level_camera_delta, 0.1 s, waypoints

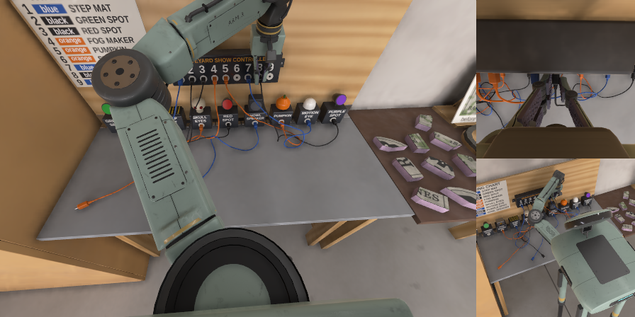R 74 310 585, -2 97 26, 100 0 7, 13. Base. Head -4 52. Camera 543, 0 79 61, 100 0 0

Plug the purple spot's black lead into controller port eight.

R501499499501501500513 B499500500 E505498
